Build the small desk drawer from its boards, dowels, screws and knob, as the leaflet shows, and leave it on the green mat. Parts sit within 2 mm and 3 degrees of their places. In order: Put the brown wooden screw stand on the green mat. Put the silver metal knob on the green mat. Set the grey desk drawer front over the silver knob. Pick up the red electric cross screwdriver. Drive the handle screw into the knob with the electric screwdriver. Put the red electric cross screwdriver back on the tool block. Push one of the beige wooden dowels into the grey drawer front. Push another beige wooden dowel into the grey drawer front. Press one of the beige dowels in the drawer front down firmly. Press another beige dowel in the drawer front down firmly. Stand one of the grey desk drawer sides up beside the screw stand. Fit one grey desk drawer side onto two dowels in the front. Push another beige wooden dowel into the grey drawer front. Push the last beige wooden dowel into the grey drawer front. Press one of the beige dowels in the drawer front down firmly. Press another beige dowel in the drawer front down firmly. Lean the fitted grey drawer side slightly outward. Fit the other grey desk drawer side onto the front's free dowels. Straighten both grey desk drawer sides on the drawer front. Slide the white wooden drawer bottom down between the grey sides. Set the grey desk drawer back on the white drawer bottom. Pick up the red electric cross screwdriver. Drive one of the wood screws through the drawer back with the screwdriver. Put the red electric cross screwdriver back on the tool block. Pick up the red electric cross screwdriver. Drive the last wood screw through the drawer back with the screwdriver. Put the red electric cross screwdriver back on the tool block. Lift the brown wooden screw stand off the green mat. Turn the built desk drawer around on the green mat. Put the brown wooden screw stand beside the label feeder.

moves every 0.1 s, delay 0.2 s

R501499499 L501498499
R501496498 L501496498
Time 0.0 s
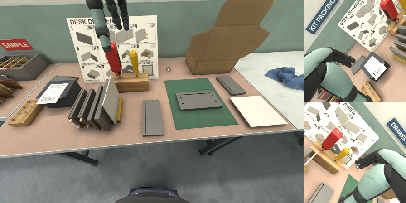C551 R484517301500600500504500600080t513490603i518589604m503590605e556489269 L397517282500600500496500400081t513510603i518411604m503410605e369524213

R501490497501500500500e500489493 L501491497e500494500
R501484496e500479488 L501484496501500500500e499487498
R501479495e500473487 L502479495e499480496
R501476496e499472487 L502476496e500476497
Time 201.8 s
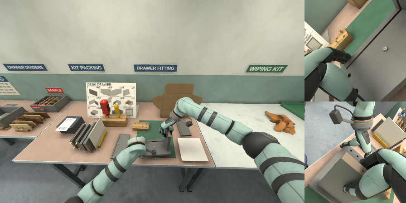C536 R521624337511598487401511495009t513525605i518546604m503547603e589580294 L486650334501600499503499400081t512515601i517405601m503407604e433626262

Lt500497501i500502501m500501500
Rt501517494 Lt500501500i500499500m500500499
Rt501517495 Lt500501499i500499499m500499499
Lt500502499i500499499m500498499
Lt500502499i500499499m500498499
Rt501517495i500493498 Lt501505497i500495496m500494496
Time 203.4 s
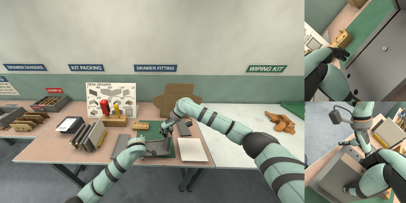C536 R521624337511598487401510495009t512525605i518546604m504547604e589580294 L486650334501600499503499400081t513526594i517395594m503395595e432626262

L500484499e501496508
hold
L499499499
hold
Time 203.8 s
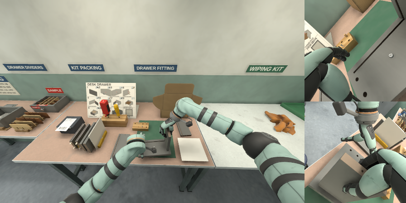C536 R521624337511598487401510495009t512525605i518546604m504547604e589580294 L486644333501600500503499400081t513527594i517394594m503395595e432625264

hold
Lt500499501i500503502m500506502
Lt500494505i498507506m500531504
Lt500489507i496513508m501558488
Lt502487508i496514508m501557471
Lt500489505m501536467
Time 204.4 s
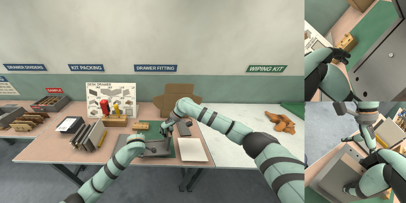C536 R521624337511598487401510495009t512525605i518546604m504547604e589580294 L486644333501600499503499400081t513523597i516398597m504415599e432625264

hold
Lm501503491
Lm500501496
L500498501t500492501i500503501
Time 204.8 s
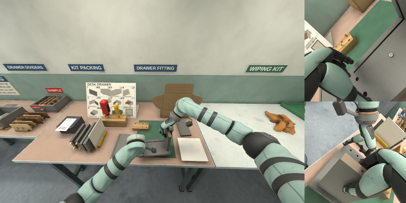C536 R521624337511598487401510495009t512525605i518546604m504547604e589580294 L486644333501600499503499400062t513511603i513410604m505463566e432625264

L501495510500503500500t500487501i500508501
L501492520500507500500t500485501i500511501
L502489531500511500500t500487500i500512500
Rt500516495 L502488539501514500500t500487500i500513500
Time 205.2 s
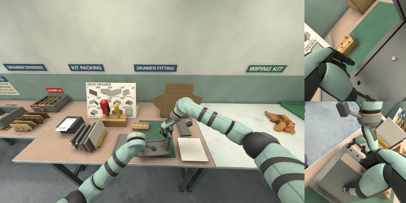C536 R521624337511599487401510495009t512525605i518546604m504547604e589580295 L487643337501600499499499400048t513501604i513417605m505463563e433624266

L502489543501515500500t500486500i500513500
L503490544501515499500t500487500i500513500
L503495544501515499500t500490500i500512500
L502500544501516500500t500501500i500502500
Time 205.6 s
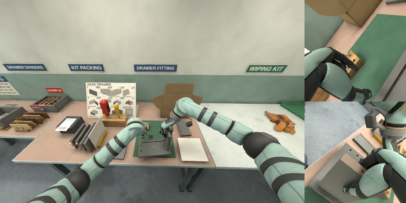C536 R521624337511598487401511495009t512525605i518546604m504547604e589580294 L488640354500600499479499402024t513485605i513433605m505464563e431615279

L502504544501516500500t500495499i500507499m500500498
L502507542501515500500t500498500i500504500m501500500
L502506534501512499500t500497499
L502503523501508499500t501492498i501508498m500500498
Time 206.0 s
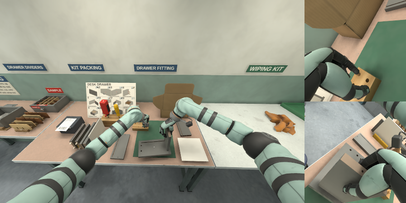C536 R521624337511598487401511495009t512525605i518546604m504547604e589580294 L490641374500600499456499410014t513479604i513442605m505464562e434602292

L500501511501504500500t500501500i499500500m499500500
Lt500496499i500504499m499500500
L499498499t499503501i499497501m500500501
L499498499501500500500t500498500i500502500
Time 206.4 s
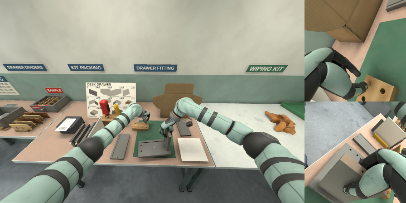C536 R521624337511598487401510495009t512525605i518546604m504547604e589580294 L490643383500600499447499415007t513475603i513446604m505464561e442593299

Lt500503501i500497501
L500501498
L499509497
L499516497
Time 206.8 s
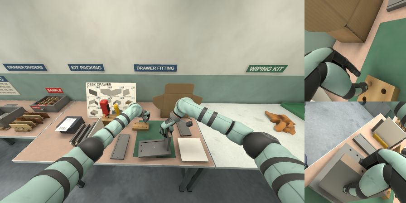C536 R521624337511598487401511495009t512525605i518546604m504547604e589580294 L490643383500600500447500415008t513475604i513445605m505464562e442593299

L499512498
hold
hold
hold
